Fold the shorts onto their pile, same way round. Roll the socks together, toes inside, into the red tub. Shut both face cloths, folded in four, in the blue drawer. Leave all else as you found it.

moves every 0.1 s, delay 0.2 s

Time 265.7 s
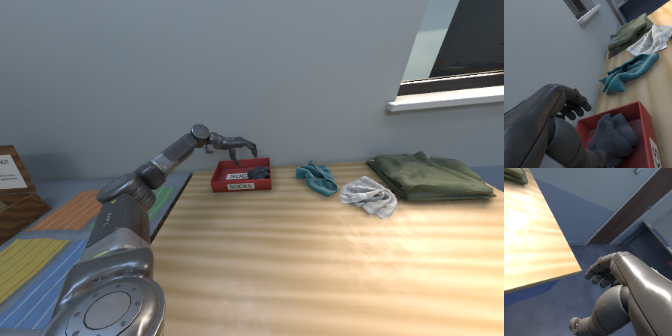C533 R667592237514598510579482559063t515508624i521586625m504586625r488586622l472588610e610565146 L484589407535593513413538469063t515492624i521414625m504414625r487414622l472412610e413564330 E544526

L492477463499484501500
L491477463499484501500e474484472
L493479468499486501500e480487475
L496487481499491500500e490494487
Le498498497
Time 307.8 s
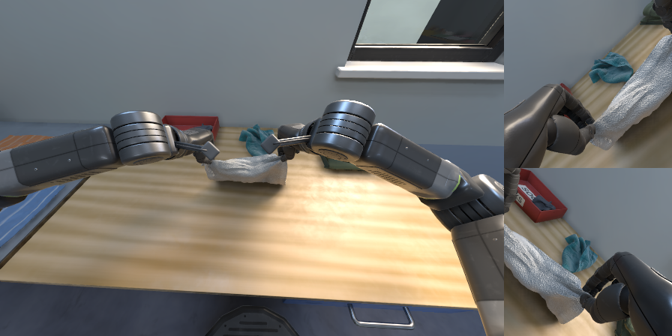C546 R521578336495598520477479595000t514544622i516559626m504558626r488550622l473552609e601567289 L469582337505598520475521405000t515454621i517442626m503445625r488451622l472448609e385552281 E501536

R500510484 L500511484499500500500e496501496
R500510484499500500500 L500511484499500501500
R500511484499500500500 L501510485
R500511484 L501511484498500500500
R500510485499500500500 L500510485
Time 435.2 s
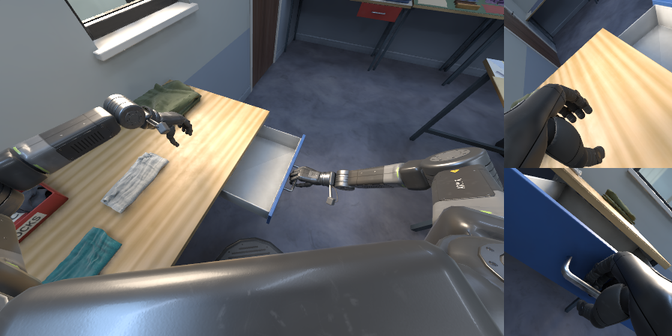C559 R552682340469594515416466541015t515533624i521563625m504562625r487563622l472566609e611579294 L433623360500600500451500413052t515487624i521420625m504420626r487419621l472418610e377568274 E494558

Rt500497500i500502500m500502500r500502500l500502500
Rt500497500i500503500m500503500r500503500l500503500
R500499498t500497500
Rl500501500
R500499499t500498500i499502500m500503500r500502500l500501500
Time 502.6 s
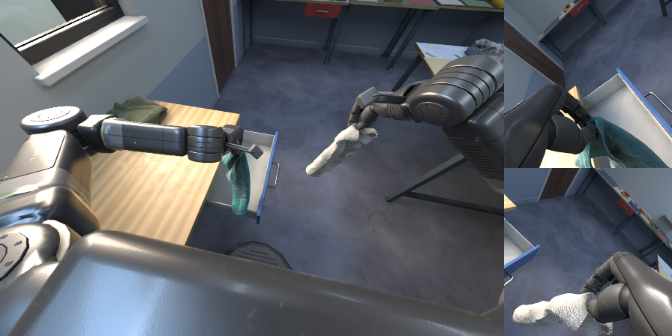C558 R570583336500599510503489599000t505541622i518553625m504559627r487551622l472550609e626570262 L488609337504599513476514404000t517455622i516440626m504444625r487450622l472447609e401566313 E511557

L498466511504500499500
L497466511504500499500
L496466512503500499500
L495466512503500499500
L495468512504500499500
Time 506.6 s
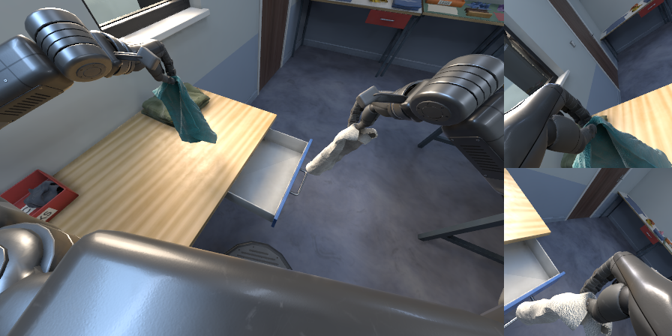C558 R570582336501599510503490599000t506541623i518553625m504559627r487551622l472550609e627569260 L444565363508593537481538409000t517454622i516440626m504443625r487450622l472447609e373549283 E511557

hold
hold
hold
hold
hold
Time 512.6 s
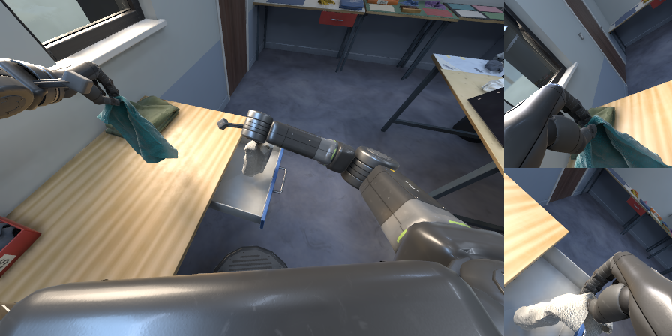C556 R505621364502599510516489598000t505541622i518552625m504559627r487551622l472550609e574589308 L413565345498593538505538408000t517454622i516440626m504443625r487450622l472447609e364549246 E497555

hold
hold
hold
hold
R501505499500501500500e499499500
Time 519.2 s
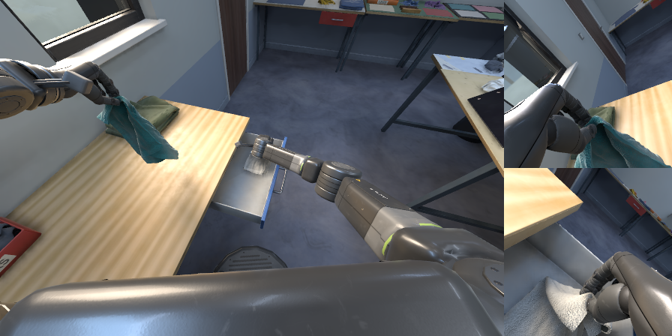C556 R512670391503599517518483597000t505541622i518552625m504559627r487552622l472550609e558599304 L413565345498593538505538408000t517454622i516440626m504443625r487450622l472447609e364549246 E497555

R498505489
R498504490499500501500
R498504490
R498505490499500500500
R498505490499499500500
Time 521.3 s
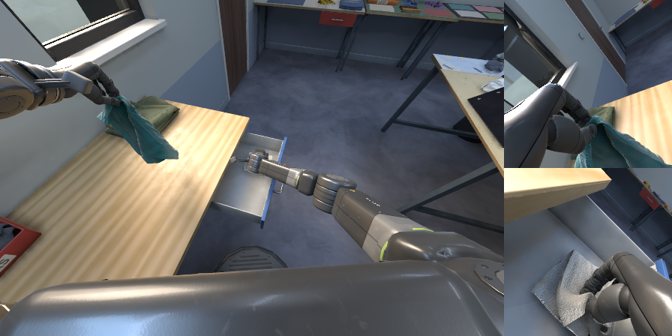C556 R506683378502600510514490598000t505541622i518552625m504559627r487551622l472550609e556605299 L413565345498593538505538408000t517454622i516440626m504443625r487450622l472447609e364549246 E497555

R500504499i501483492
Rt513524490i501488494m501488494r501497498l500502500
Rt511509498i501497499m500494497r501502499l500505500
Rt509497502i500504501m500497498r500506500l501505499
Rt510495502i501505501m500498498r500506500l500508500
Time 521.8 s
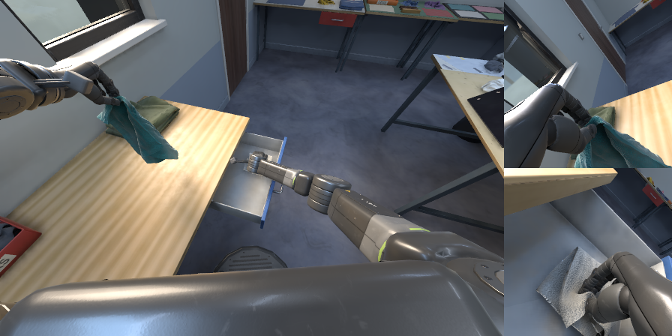C556 R506686378501600508515492599000t506541623i521552625m504559627r487551622l473550609e553606299 L413565345498593538505538408000t517454622i516440626m504443625r487450622l472447609e364549247 E497555

Rt511493501i501507500m500500497r500507500l500506500
R501501498t510497501i500503500m500498498r500503500
R501500497t508494500i500507500m500503499r500505500l500506500
R501500496i500506500r500503500
R500500495t503493499i500509499m500507499r500505500l500506500
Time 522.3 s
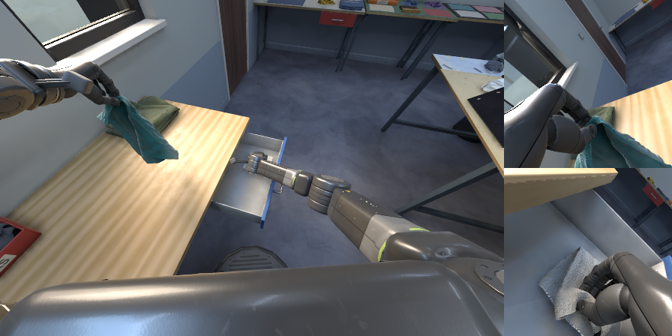C556 R506686377501600507515492599010t516534625i521559625m504559625r487559622l473560609e553606299 L413565345498593538505538408000t517454622i516440626m504443625r487450622l472447609e364549247 E497555

R500500495t500495499i500506500m500505500r500503500
R500499495t498494499i499508499m500508500r500505500l499505500
R500499495t496496500i499508500m500508500r500506500l499506500
R500499495t496497501i499508500m500508501e503499501
R500500495t497496501i500508501m500508501r500506500l500506500
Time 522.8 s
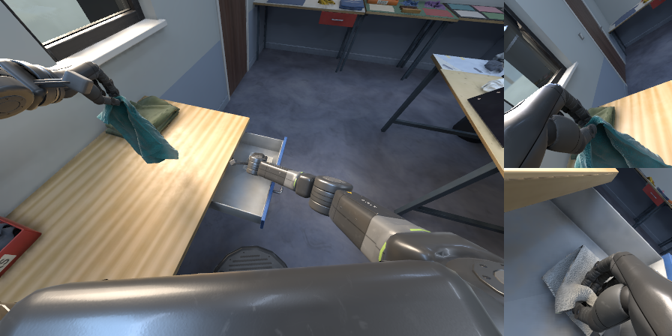C556 R505686376501600507515493599026t519526624i521568625m504566624r487565622l473567609e554607298 L413565345498593538505538408000t517454622i516440626m504443625r487450622l472447609e364549247 E497555

R500499496m500506501
R501499496t499496500i500506500m500507500r500505500l500505500
R501499497
Rt500496500i500504500m500506500r500504500l500504500
R501498499t500496500r500503500l500504500
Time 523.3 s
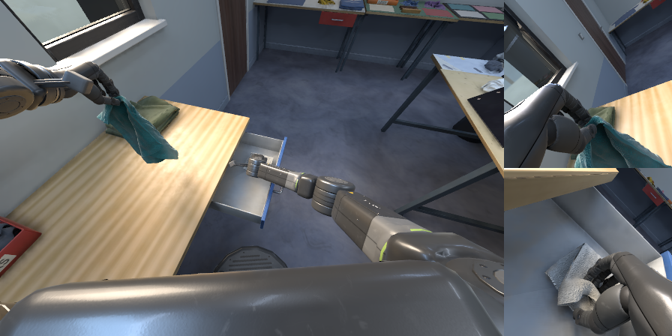C556 R505686373501600507515492599042t515521625i521578625m504577625r487573622l472575609e556607298 L413565345498593538505538408000t517454622i516440626m504443625r487450622l472447609e364549247 E497555

R501495499i501501500r500503500
R501491499i501499500m500501501
R501488500i500496500m500499501
R500486500m500496501
R500487499
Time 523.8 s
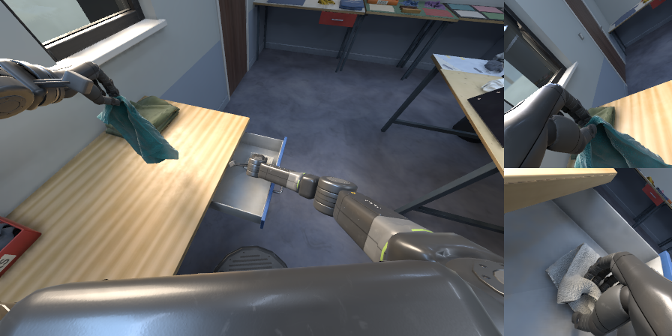C556 R505684373501600507515493599051t515516624i521582625m504583625r487578622l472580609e558607298 L413565345498593538505538408000t517454622i516440626m504443625r487450622l472447609e364549247 E497555

R501491499m500497500
hold
hold
hold
E508497
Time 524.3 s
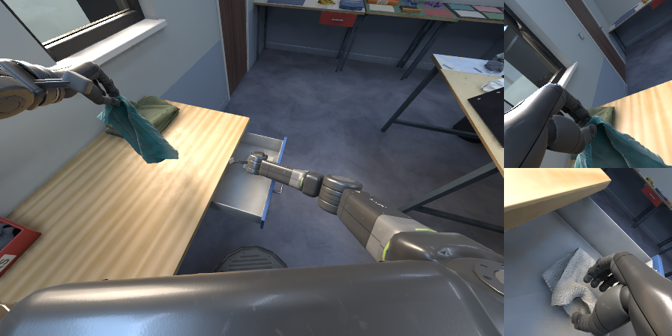C556 R505680373501600507515493599047t515516624i521578625m504579626r487578622l472580609e560606299 L413565345498593538505538408000t517454622i516440626m504443625r487450622l472447609e364549246 E497555

E532489
E564478
E592468
E604463
E596466
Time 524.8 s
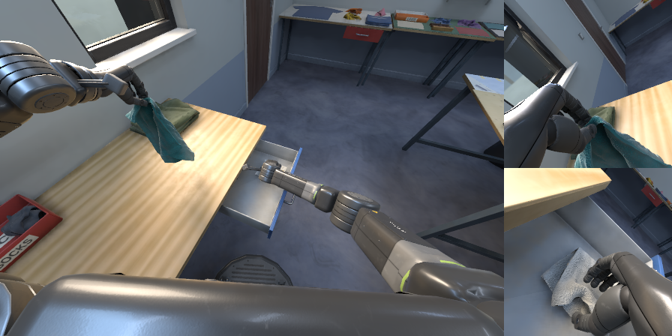C553 R528681369502600507531493595047t515516624i521578625m504578626r487578622l472580609e570607287 L432566357504593537490538408000t517454622i516440626m504443625r487450622l472447609e368550267 E506552

E569476
hold
hold
hold
hold
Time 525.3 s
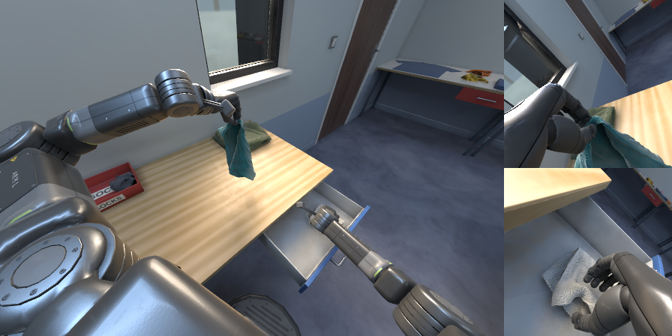C545 R580684345505600506566493575047t515516624i521578625m504578626r487578622l472580609e587610253 L487569371519593533454538419000t517454622i516440626m504443625r487450622l472447609e393553315 E529544

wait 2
R500497499m500499500r500499500
R501486498500499500500t500502499i500499500r500497500l500497500
R502474497501499499500t501510499i500495500m500497499
R502467497501498499500t500502500i500499500m500499499e519490495
R501467497501498499500t500509499i500495500m500496499e518489496
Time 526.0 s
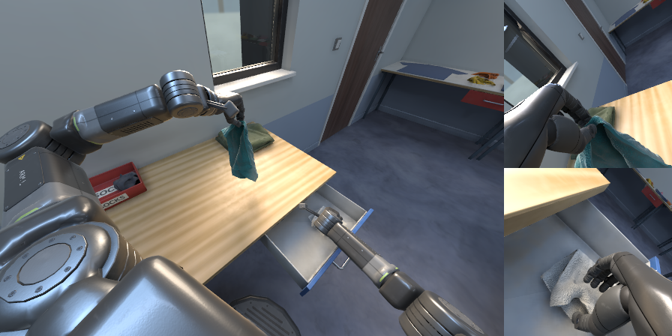C545 R582680344505600506566492575045t515517624i521578625m504578626r487577622l472579609e588609252 L489569371519593532454538420000t517454622i516440626m504443625r487450622l472447609e394553316 E530544

R501467497501498499500t499497500i500500501m500499500
R500469497501498499500
R500468498501498499500t500495501i500501500
R501468498501498499500
R500468498501498500500
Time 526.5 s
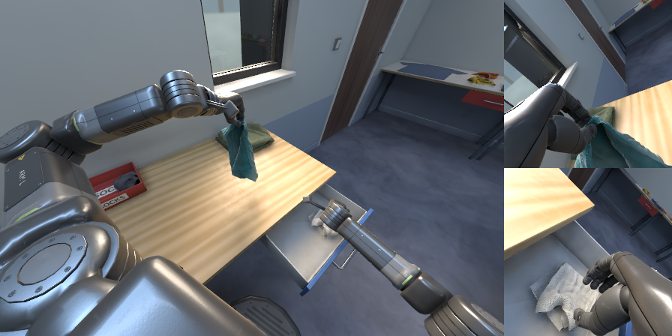C545 R582664343507599508563489577040t515520624i521575626m504575625r487576622l472578609e597605249 L489569371519593532454538420000t517454622i516440626m504443625r487450622l472447609e394553316 E530544

R500469498501498499500e512488500
R499469498502498499500e511487501
R499470498502498500500
R498469498504497506500
R495468498506496511500
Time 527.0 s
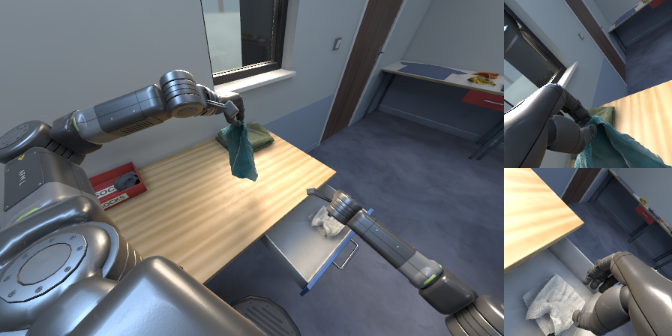C545 R582648343508599511560486579041t515519625i521575625m504575625r487576622l472578609e602600249 L489569371519593533454538420000t517454622i516440626m504443625r487450622l472447609e394553316 E530544

R491468498508496514500
R486467499508496515500
R481468500508496515500
R478468502508496515500e505497496
R475469502508496515500e503498498
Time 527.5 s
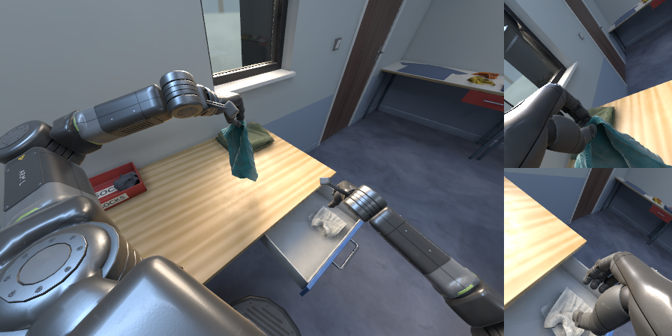C545 R576632343487597522557489581041t515519625i521575625m504575625r487576622l472578609e608597244 L489569371519593532454538420000t517454622i516440626m504443625r487450622l472447609e394553316 E530544

R474470502508496515500e500501499
R472472502508496515500e497504499
R473475502508496515500e496506500
R474478502509496515500e495508499
R474481502508497515500e494510498
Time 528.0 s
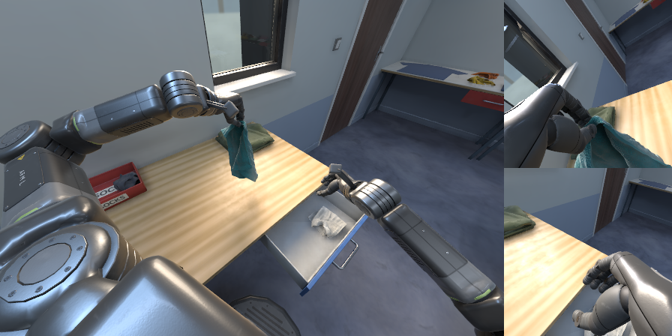C545 R561617345461586533554492584041t515519625i521575625m504575625r487576622l472578609e609597243 L489569371519593533454538420000t517454622i516440626m504443625r487450622l472447609e394553316 E530544

R475482501507497514500
R477485501506498512500
R478486501505499511500
R477487501505499511500
R477487501505499511500
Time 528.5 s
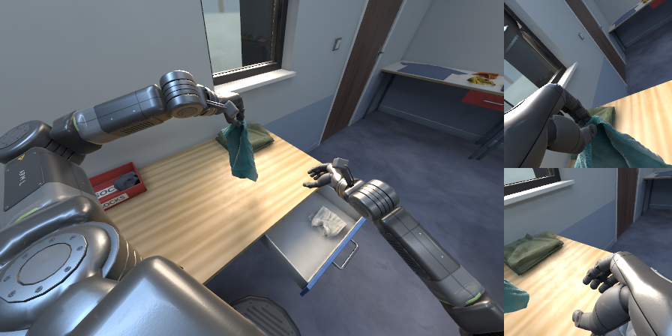C545 R548608347440569541552494585041t515519625i521575625m504575625r487576622l472578609e606602243 L489569371519593533454538420000t517454622i516440626m504443625r487450622l472447609e394553316 E530544

R476487501505498511500
R476488501505498511500
R476490501505499511500
R476491501505499511500e484511503
R475492500505499511500
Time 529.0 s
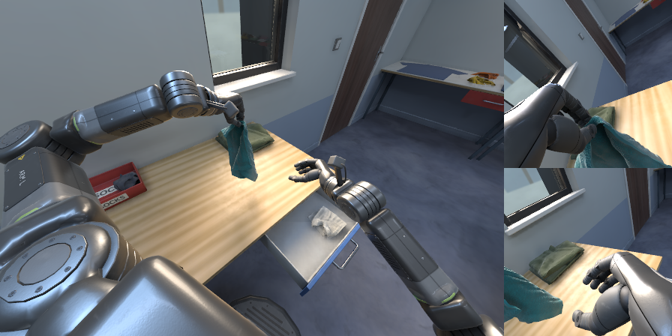C545 R535601348427553544550497586041t515519625i521575625m504575625r487576622l472578609e599607244 L489569371519593532454538420000t517454622i516440626m504443625r487450622l472447609e394553316 E530544

R475493500505499511500
R475495501505499511500
R475496501505499511500
R477498500504499510500
R486499500503499507500
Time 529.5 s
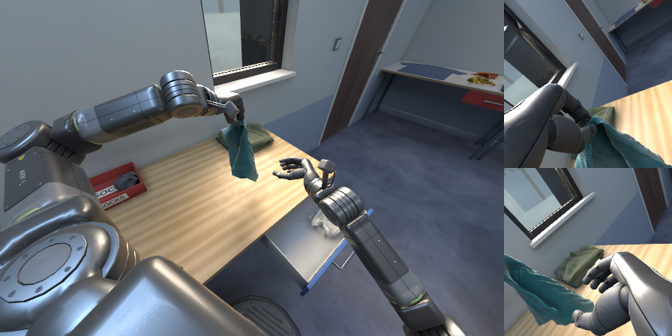C545 R521597349418534546549499587041t515519625i521575625m504575625r487576622l472578609e589614245 L489569371519593533454538420000t517454622i516440626m504443625r487450622l472447609e394553316 E530544

R495499500
hold
hold
hold
hold
hold
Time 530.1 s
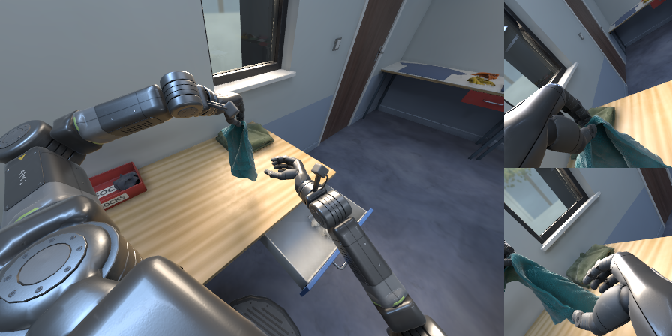C545 R516597349415526547548500588041t515519625i521575625m504575625r487576622l472578609e583618244 L489569371519593533454538420000t517454622i516440626m504443625r487450622l472447609e394553316 E530544

hold
hold
R495500504500498499500t500502500i500499500r500499500l500499500
R489502509499495499500r500496500l500497500
R485502511499494499500t501509499i500496500m500498500l500497500
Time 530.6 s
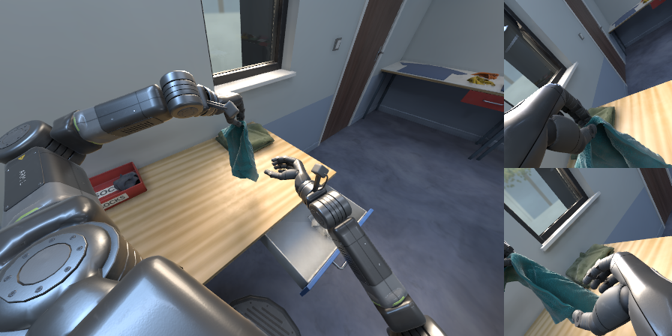C545 R516597349415526547548500588041t515519625i521575625m504575625r487576622l472578609e583618244 L489569371519593533454538420000t517454622i516440626m504443625r487450622l472447609e394553316 E530544

R486503511500494499500t500502500i500498500r500498500
R487502510500494499500t500504499i500498500m500499500e503486517
R487502509499494499500t500511498i500494499m500497500
R487502508499494499500t499498500i500499500m500498500
R487502507500494499500t500497500i500499500r500498500l500498500
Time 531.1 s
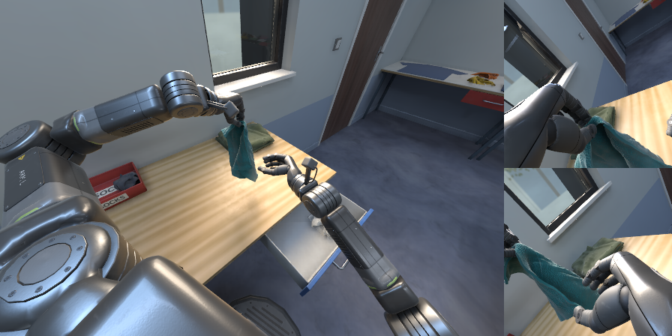C545 R509598355412528538539500592034t515524624i521572625m504573625r487572622l472575609e583613252 L489569371519593533454538420000t517454622i516440626m504443625r487450622l472447609e394553316 E530544

R487503506500496499500t500494501m500498500
R486503505
R485503505
R485504504
R486504503e487500506
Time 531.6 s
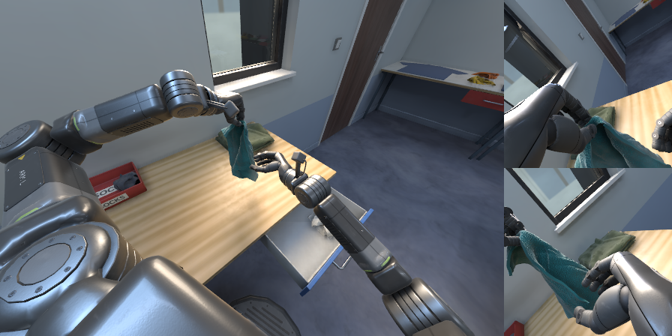C545 R502600358409529530532500595031t515524624i521570625m504570625r487570622l472573609e581608258 L489569371519593533454538420000t517454622i516440626m504443625r487450622l472447609e394553316 E530544

R487504502e491498506
R491502502e495496506
R494501501e497497504
Re498498503
hold
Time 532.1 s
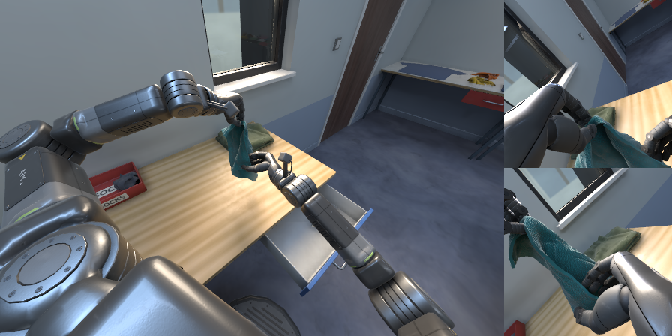C545 R495603361409529531532500595031t515524624i521570625m504570625r487570622l472573609e576608261 L489569371519593533454538420000t517454622i516440626m504443625r487450622l472447609e394553316 E530544

hold
Rt500502500i500498500m500498500r500498500l500497500
Rt500504500m500499500r500495500l500494500
Rt501512498i500494499m500498500r500495500
Rt500501500i500499500m500501500r500498500l500499500
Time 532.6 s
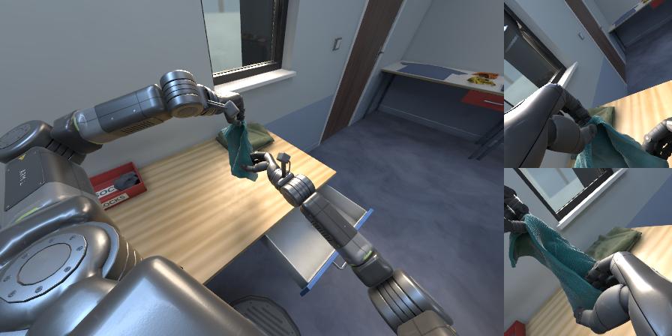C545 R494603361409529531532500595030t515524624i521569625m504569625r487570622l472572609e576607261 L489569371519593533454538420000t517454622i516440626m504443625r487450622l472447609e394553316 E530544

Rt500507498i500496499m500497499r500497500l500497500
Rt499497501i500500501m500499500r500499500l500499500
Rt500501500i500499500m500500501r500498500l500498500
Rt501511497i500494499m500498500r500498500l500498500
Rt500498500i501500500m500500501r500501500l500501500
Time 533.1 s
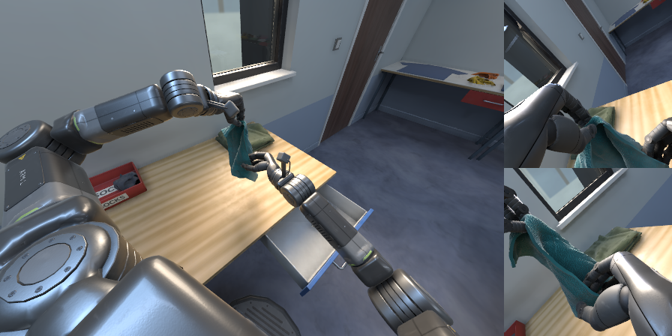C545 R494603361409529531532500595019t515532623i521565625m504567624r487564622l472566609e576607261 L489569371519593533454538420000t517454622i516440626m504443625r487450622l472447609e394553316 E530544

Rt500506499i500496499m500498499r500498500l500498500
Rt500508498i500495499m500497499r500497500l500497500
Rt502520493i499489497m500494498
Rt499494502i500502501m500499501r500501500l500501500
Rt499493503i500503501r500499500l500499500
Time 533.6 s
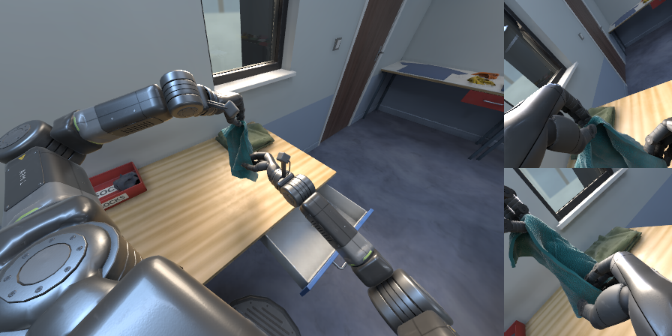C545 R494603361409529531532500595011t516537622i521560624m504566624r487562622l472564609e576607261 L489569371519593533454538420000t517454622i516440626m504443625r487450622l472447609e394553316 E530544

Rt500503499i500497499m500499500r500498500l500498500
Rt500495502i500502501m500499501r500501500l500501500
Rt500497501i500501501m500498500r500499500l500499500
Rt500498501i500502501r500498500l500498500
Rt501512496i500494498m500497498r500496500l500496500
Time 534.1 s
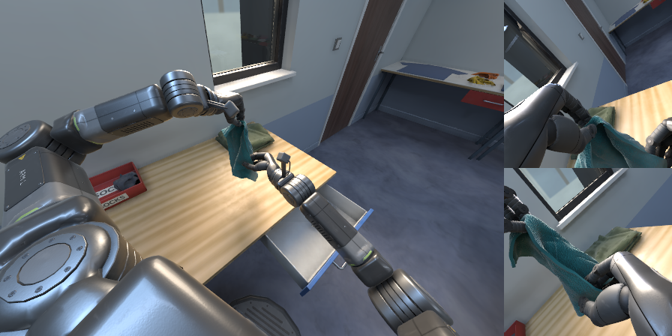C545 R494603361409529531532500595009t515537623i521560625m504563625r487561622l472563609e576607261 L489569371519593533454538420000t517454622i516440626m504443625r487450622l472447609e394553316 E530544

Rt502520493i500490497m500495498
Rt500499501i500497500m500496500
Rt499492502i500503501
Rt500498501i500499500m500501501r500498500l500498500
Rt501514495i500493497m500498499r500497500l500497500
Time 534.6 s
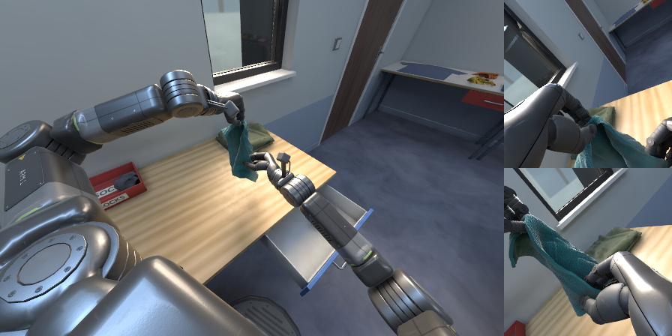C545 R494603361409529531532500595001t516542622i521558625m504558624r487557622l472559609e576607261 L489569371519593533454538420000t517454622i516440626m504443625r487450622l472447609e394553316 E530544

Rt503526489i499486495m500495497
Rt504528486i499485494m500493497
Rt504527485
Rt504527486i499483493m500494498
Rr500499500l500499500
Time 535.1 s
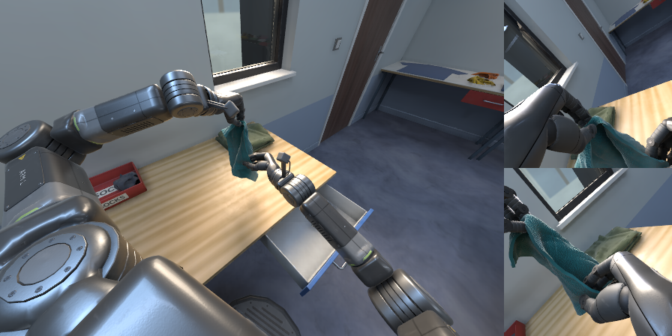C545 R494603361409529531532500595000t515543622i521557625m504556623r487555622l473556609e576607261 L489569371519593533454538420000t517454622i516440626m504443625r487450622l472447609e394553316 E530544

Rt504526486
Rt504526485i498482492m501493497r500498500l500498500
hold
hold
Rt505526486i502481493
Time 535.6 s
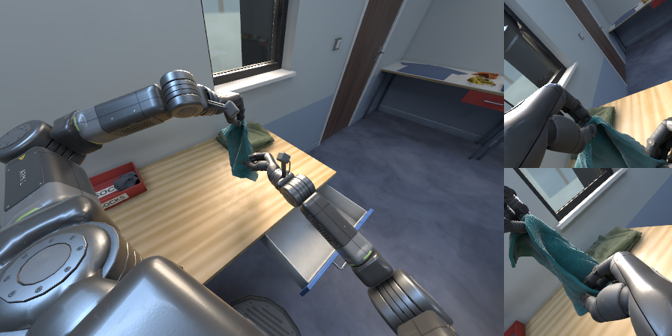C545 R494603361409529531532500595000t514545622i519558625m504555624r487553622l473555609e576607261 L489569371519593533454538420000t517454622i516440626m504443625r487450622l472447609e394553316 E530544

hold
hold
Rt504526486
Rt504526486i496482492m500492497r500499500l500499500
hold
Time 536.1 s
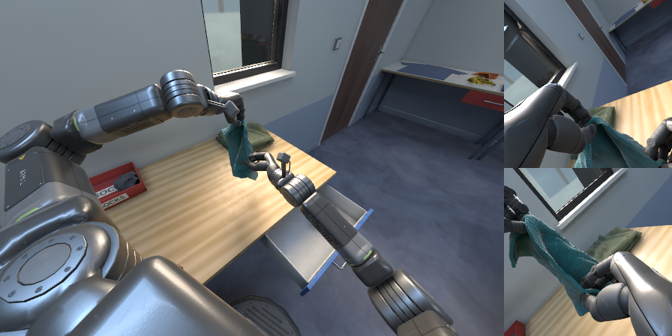C545 R494603361409529531532500595000t516546622i524556625m504556624r487552622l473554609e576607261 L489569371519593533454538420000t517454622i516440626m504443625r487450622l472447609e394553316 E530544

hold
hold
Rt506526486i500481492
hold
hold
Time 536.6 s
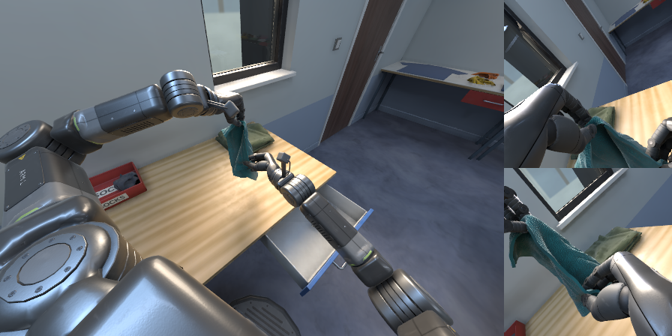C545 R494603361409529531532500595000t513546622i519557625m503555624r487551622l473553609e576607261 L489569371519593533454538420000t517454622i516440626m504443625r487450622l472447609e394553316 E530544

hold
hold
hold
hold
hold
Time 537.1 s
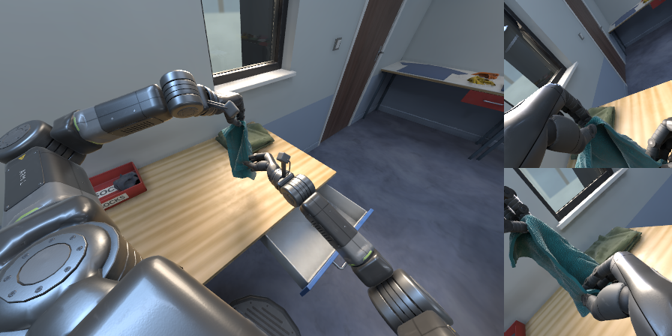C545 R494603361409529531532500595000t513546622i519557625m503555624r487551622l473553609e576607261 L489569371519593533454538420000t517454622i516440626m504443625r487450622l472447609e394553316 E530544

hold
hold
hold
hold
hold
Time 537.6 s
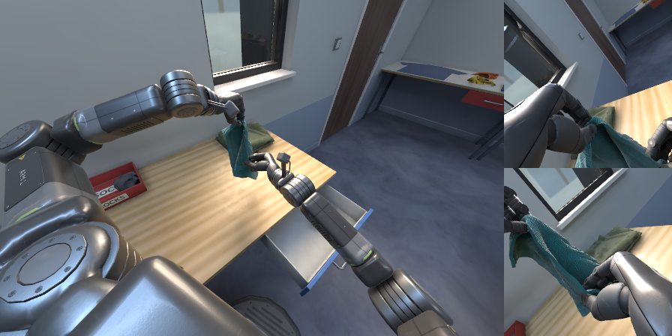C545 R494603361409529531532500595000t513546622i519557625m503555624r487551622l473553609e576607261 L489569371519593533454538420000t517454622i516440626m504443625r487450622l472447609e394553316 E530544

hold
hold
hold
hold
hold
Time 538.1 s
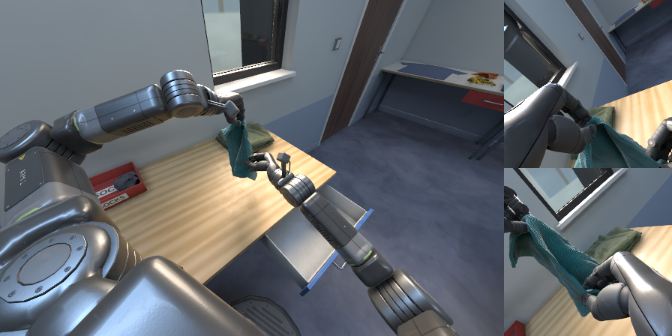C545 R494603361409529531532500595000t513546622i519557625m503555624r487551622l473553609e576607261 L489569371519593533454538420000t517454622i516440626m504443625r487450622l472447609e394553316 E530544

hold
hold
hold
hold
hold
hold
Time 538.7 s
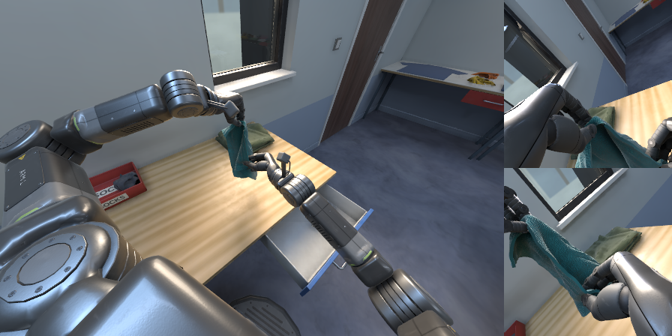C545 R494603361409529531532500595000t513546622i519557625m503555624r487551622l473553609e576607261 L489569371519593533454538420000t517454622i516440626m504443625r487450622l472447609e394553316 E530544

hold
hold
R509493498499501496500 L499500499499502499500
R518487497497503492500 L496501500497504497500
R523484497496504490500 L495501501496505496500
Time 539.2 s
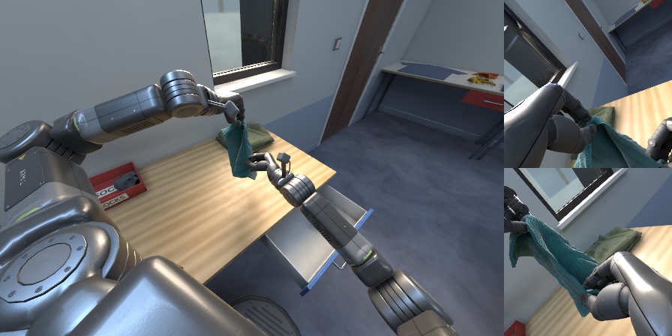C545 R494603361410530531532500595000t513546622i519557625m503555624r487551622l473553609e576607261 L489569371519593532453538420000t517454622i516440626m504443625r487450622l472447609e394553316 E530544

R521484497496503489500 L495501501497505496500
R519483498496503489500 L496502501497505497500
R519483498496503490500e513477510 L497503501497505497500
R517483498495503490500 L497503501497505496500
R516483498495503489500 L497503501497505496500
